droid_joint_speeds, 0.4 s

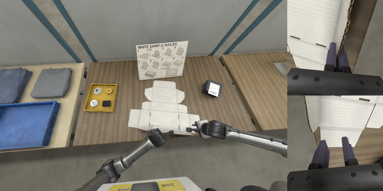R joints 40 83 -92 134 36 -56 149, 257 -365 108, 16 1 -99, 97 17 16, 30. L joints 0 -2 -59 108 -12 -100 137, 258 -84 55, 23 -4 -97, -96 16 -24, 3. Torso joints 479. Base. Head -4 66. Camera 219 -4 785, 41 -3 -91, -7 -100 0

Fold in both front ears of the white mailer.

[-0.16, 0.01, -0.06, 0.07, -0.41, 0.02, 0.59, 0.68, -0.09, -0.13, 0.00, -0.07, -0.17, -0.07, 0.31, 1.00, -0.001, 0.000, 0.000, 0.000, 0.00, 0.00]
